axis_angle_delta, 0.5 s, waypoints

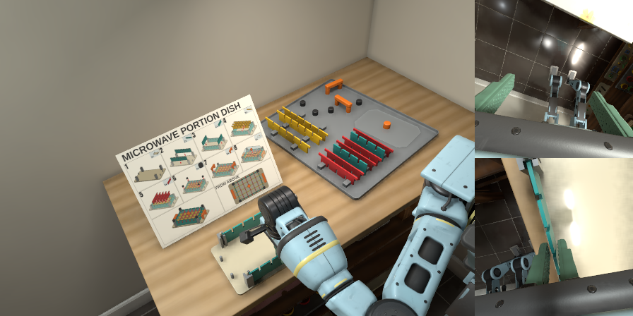R 371 -473 48, 0 0 -100, -17 -99 0, 13. L 387 193 247, 0 0 -100, 0 -100 0, 110. Base. Camera 695 -97 905, -39 -60 -70, -76 64 -13

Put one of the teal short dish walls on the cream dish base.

right position: -5.8 -1.5 5.0; rotation: -0.02 -0.01 -1.00 6.8
base: 0.0 0.0 0.0
